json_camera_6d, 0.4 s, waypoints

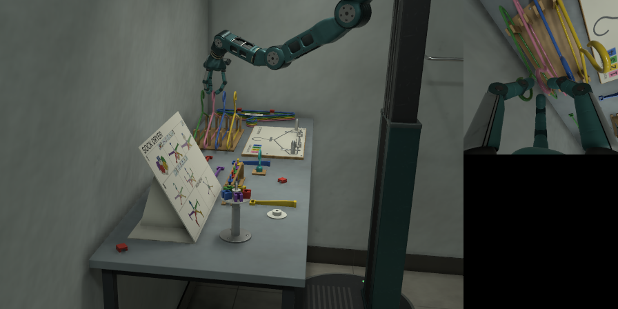R -85 -280 2410, -12 94 32, 36 34 -87, 27, tips 0 -22 153, 19 11 152, -19 11 152. Base. Camera 1528, 1 -95 -30
{"arm": {"position": [-0.085, -0.280, 2.410], "rotation": [0.925, -0.013, 0.380, 0.361, 0.341, -0.868], "gripper": 0.027, "thumb": [0.000, -0.022, 0.153], "index": [0.019, 0.011, 0.152], "middle": [-0.019, 0.011, 0.152]}, "base": [0.000, 0.000, 0.000]}

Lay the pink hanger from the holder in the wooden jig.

{"arm": {"position": [-0.086, -0.269, 2.414], "rotation": [0.925, -0.012, 0.381, 0.361, 0.343, -0.867], "gripper": 0.016, "thumb": [0.000, -0.014, 0.153], "index": [0.015, 0.009, 0.152], "middle": [-0.015, 0.009, 0.152]}, "base": [0.000, 0.000, 0.001]}
